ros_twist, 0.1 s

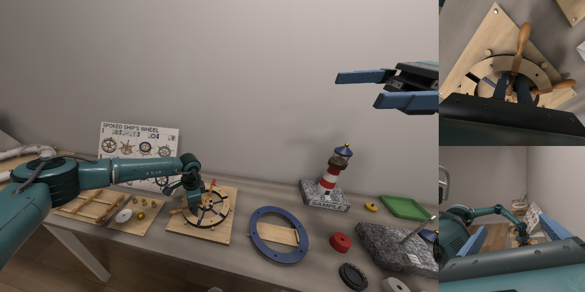R 373 -246 486, 19 98 -7, 97 -18 13, 110. L 500 88 24, 0 1 -100, 96 28 1, 20. Base. Camera 119 -2 525, 86 -2 -51, -2 -100 0

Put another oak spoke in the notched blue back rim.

right_twist: {linear: {x: 0.000, y: 0.000, z: 0.000}, angular: {x: 0.00, y: 0.00, z: 0.00}}
right_gripper: {position: 0.110}
left_twist: {linear: {x: -0.001, y: 0.000, z: 0.071}, angular: {x: 0.00, y: 0.00, z: 0.00}}
left_gripper: {position: 0.020}
cmd_vel: {linear: {x: 0.000, y: 0.000}, angular: {z: 0.00}}
